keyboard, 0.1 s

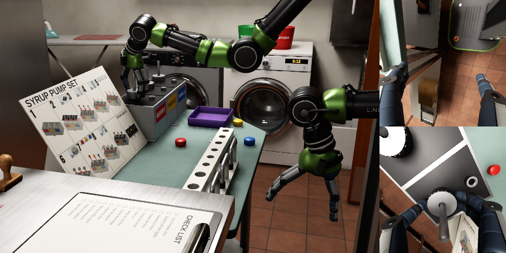R -198 381 1398, 1 100 -1, 71 -2 -71, 51, tips 0 -35 145, 12 33 146, -12 33 146. L 254 494 820, -24 97 6, 93 25 -26, 126, tips 0 75 145, 12 -74 147, -12 -74 147. Base. Camera 1340, 0 34 94, 100 1 0

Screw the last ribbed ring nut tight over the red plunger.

R> e1 x22 thumb 0 17 -7 index 0 -12 -4 middle 0 -13 -4
